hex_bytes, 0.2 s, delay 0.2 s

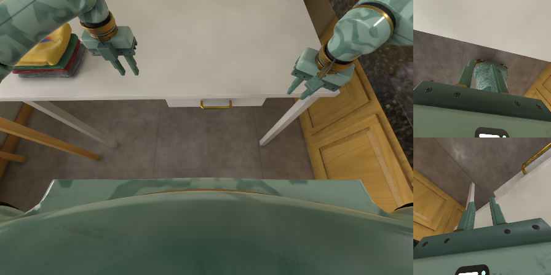R 270 377 290, 0 100 10, -89 -5 45, 30. L -243 372 369, 0 100 0, 100 0 2, 32. Base. Head 0 69. Camera 1292, 0 93 36, 100 0 0

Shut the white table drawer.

done
